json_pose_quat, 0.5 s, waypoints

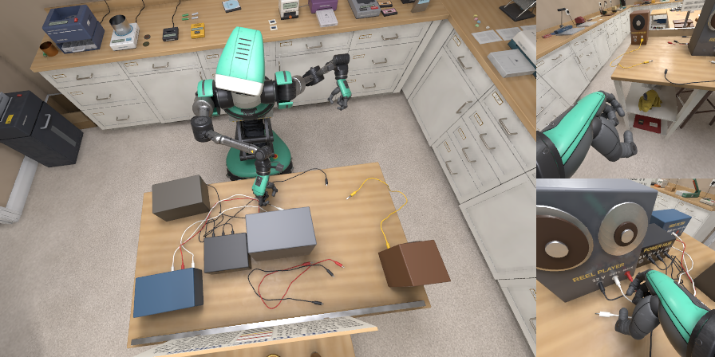R 711 72 103, 28 39 -88, 71 -70 -9, 14, tips 17 27 107, 17 68 108, 7 43 74, -10 40 66, -21 39 59. L 251 449 125, 26 -41 -88, -82 -57 3, 17, tips 17 -24 106, 17 -69 108, 6 -43 74, -10 -40 66, -22 -39 60. Base. Camera 1083 74 1110, -43 -1 -90, 10 99 -5
{"right": {"position": [0.711, 0.072, 0.103], "rotation": [0.132, -0.897, -0.367, -0.208], "gripper": 0.014, "thumb": [0.017, 0.027, 0.107], "index": [0.017, 0.068, 0.108], "middle": [0.007, 0.043, 0.074], "ring": [-0.010, 0.040, 0.066], "little": [-0.021, 0.039, 0.059]}, "left": {"position": [0.251, 0.449, 0.125], "rotation": [0.127, 0.860, -0.446, 0.215], "gripper": 0.017, "thumb": [0.017, -0.024, 0.106], "index": [0.017, -0.069, 0.108], "middle": [0.006, -0.043, 0.074], "ring": [-0.010, -0.040, 0.066], "little": [-0.022, -0.039, 0.060]}, "base": [0.000, 0.000, 0.000]}

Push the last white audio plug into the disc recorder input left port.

{"right": {"position": [0.723, 0.091, 0.037], "rotation": [0.135, -0.840, -0.477, -0.221], "gripper": 0.015, "thumb": [0.016, 0.026, 0.107], "middle": [0.007, 0.044, 0.073]}, "left": {"position": [0.251, 0.448, 0.125], "thumb": [0.017, -0.025, 0.106], "index": [0.017, -0.069, 0.107], "ring": [-0.010, -0.040, 0.065]}}
